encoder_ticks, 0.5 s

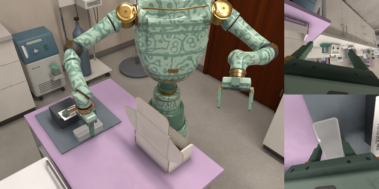R joints 48 62 -58 84 99 -95 -77, 446 -444 29, 0 -1 -100, -82 -57 1, 55. L joints 48 48 -51 121 55 -79 51, 534 184 204, 75 -24 -62, 45 87 21, 110. Torso joints 431. Base. Camera 1311 -248 911, -78 5 -62, 7 100 -1
2595,2752,1385,3009,3173,972,1169,55,2597,2599,1472,3426,2668,1150,2625,110,431,0,0,2048

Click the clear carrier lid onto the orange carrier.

2659,2809,1397,3090,3271,867,1256,44,2597,2599,1472,3426,2668,1150,2626,110,431,0,0,2048
